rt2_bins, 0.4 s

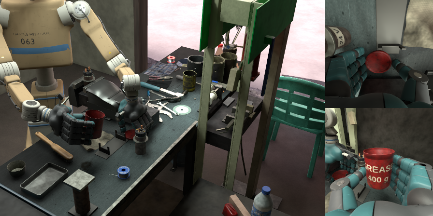R 748 219 178, 40 90 -18, 91 -38 15, 69, tips 0 -49 180, 43 46 183, 14 46 183, -14 46 183, -43 46 183. L 600 415 26, 0 0 -100, -70 -72 0, 80, tips 0 53 180, 43 -52 184, 14 -52 184, -14 -52 184, -43 -52 184. Camera 2074 192 1094, -82 21 -53, 23 97 2

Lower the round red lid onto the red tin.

0 128 128 128 128 128 128 167 128 128 128 128 128 128 128 128 128 128 128 128 128 128 128 127 129 131 128 128 128 150 128 128 128 128 128 128 128 128 128 128 128 128 128 128 128
